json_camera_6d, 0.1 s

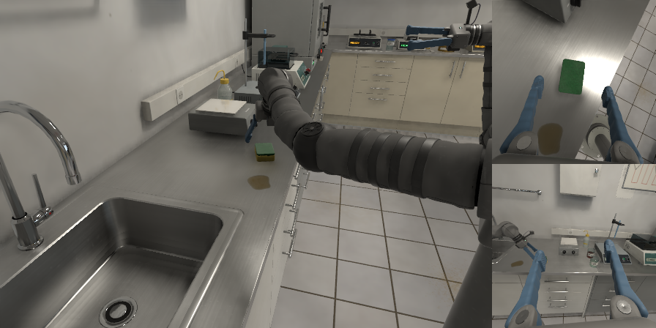R 557 -429 1079, -94 -9 34, 31 -65 70, 124. L 75 -93 1107, -3 53 84, 100 -3 5, 124. Camera 1427, 0 -88 -47
{"right": {"position": [0.557, -0.429, 1.079], "rotation": [-0.152, -0.758, -0.634, 0.315, -0.645, 0.696], "gripper": 0.124}, "left": {"position": [0.075, -0.093, 1.107], "rotation": [-0.053, -0.845, 0.533, 0.998, -0.030, 0.052], "gripper": 0.124}}

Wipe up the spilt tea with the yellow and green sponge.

{"right": {"position": [0.558, -0.429, 1.079], "rotation": [-0.151, -0.758, -0.634, 0.315, -0.645, 0.696], "gripper": 0.124}, "left": {"position": [0.074, -0.091, 1.110], "rotation": [-0.053, -0.845, 0.533, 0.998, -0.030, 0.052], "gripper": 0.102}}
